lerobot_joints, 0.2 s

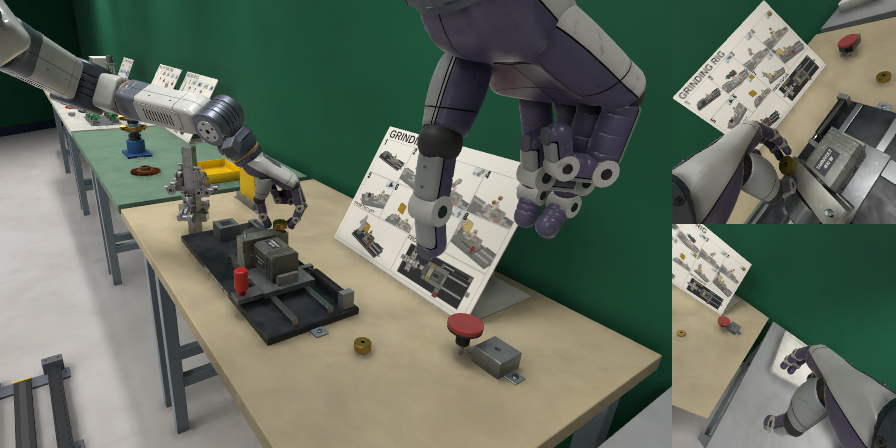R joints -17 116 18 120 91 -45 36, 500 -328 366, 0 0 -100, 98 17 0, 71, tips 15 4 124, 23 90 126, 6 90 125, -10 41 66, -22 39 59. L joints 33 65 -52 115 39 -57 46, 510 291 120, 0 -1 -100, -99 12 0, 30, tips 15 -24 124, 24 -69 125, 6 -69 125, -10 -40 66, -22 -39 59. Torso joints 779. Base. Camera 328 -535 466, 32 87 -38, 94 -33 4
{"right_j1.pos": -16.7, "right_j2.pos": 116.4, "right_j3.pos": 17.9, "right_j4.pos": 119.7, "right_j5.pos": 90.6, "right_j6.pos": -45.1, "right_j7.pos": 36.1, "right_grip.pos": 74, "right_thumb_x.pos": 14.9, "right_thumb_y.pos": 3.8, "right_thumb_z.pos": 124.1, "right_index_x.pos": 23.4, "right_index_y.pos": 89.6, "right_index_z.pos": 125.6, "right_middle_x.pos": 6.4, "right_middle_y.pos": 89.6, "right_middle_z.pos": 125.4, "right_ring_x.pos": -9.9, "right_ring_y.pos": 40.7, "right_ring_z.pos": 65.7, "right_little_x.pos": -21.7, "right_little_y.pos": 39.5, "right_little_z.pos": 59.4, "left_j1.pos": 32.9, "left_j2.pos": 64.8, "left_j3.pos": -52.2, "left_j4.pos": 115.1, "left_j5.pos": 38.7, "left_j6.pos": -56.5, "left_j7.pos": 45.8, "left_grip.pos": 31, "left_thumb_x.pos": 14.9, "left_thumb_y.pos": -24.5, "left_thumb_z.pos": 124.1, "left_index_x.pos": 23.7, "left_index_y.pos": -69.1, "left_index_z.pos": 124.9, "left_middle_x.pos": 5.9, "left_middle_y.pos": -69.2, "left_middle_z.pos": 125.2, "left_ring_x.pos": -9.9, "left_ring_y.pos": -40.3, "left_ring_z.pos": 65.9, "left_little_x.pos": -21.8, "left_little_y.pos": -39.1, "left_little_z.pos": 59.4, "t1.pos": 778.9, "forward.pos": 0.0, "left.pos": 0.0, "turn_left.pos": 0.0}

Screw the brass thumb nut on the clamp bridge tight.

{"right_j1.pos": -16.8, "right_j2.pos": 116.4, "right_j3.pos": 18.0, "right_j4.pos": 119.6, "right_j5.pos": 90.7, "right_j6.pos": -45.1, "right_j7.pos": 36.0, "right_grip.pos": 74, "right_thumb_x.pos": 14.8, "right_thumb_y.pos": 4.0, "right_thumb_z.pos": 124.2, "right_index_x.pos": 23.5, "right_index_y.pos": 89.4, "right_index_z.pos": 125.6, "right_middle_x.pos": 6.5, "right_middle_y.pos": 89.5, "right_middle_z.pos": 125.4, "right_ring_x.pos": -9.9, "right_ring_y.pos": 40.8, "right_ring_z.pos": 65.3, "right_little_x.pos": -21.5, "right_little_y.pos": 39.5, "right_little_z.pos": 59.4, "left_j1.pos": 31.4, "left_j2.pos": 55.9, "left_j3.pos": -49.5, "left_j4.pos": 116.9, "left_j5.pos": 24.1, "left_j6.pos": -80.0, "left_j7.pos": 72.1, "left_grip.pos": 31, "left_thumb_x.pos": 15.2, "left_thumb_y.pos": -24.7, "left_thumb_z.pos": 124.1, "left_index_x.pos": 23.6, "left_index_y.pos": -68.7, "left_index_z.pos": 124.9, "left_middle_x.pos": 5.8, "left_middle_y.pos": -69.3, "left_middle_z.pos": 125.1, "left_ring_x.pos": -9.9, "left_ring_y.pos": -40.3, "left_ring_z.pos": 65.8, "left_little_x.pos": -21.6, "left_little_y.pos": -39.2, "left_little_z.pos": 59.5, "t1.pos": 778.8, "forward.pos": -0.1, "left.pos": 0.2, "turn_left.pos": 0.0}
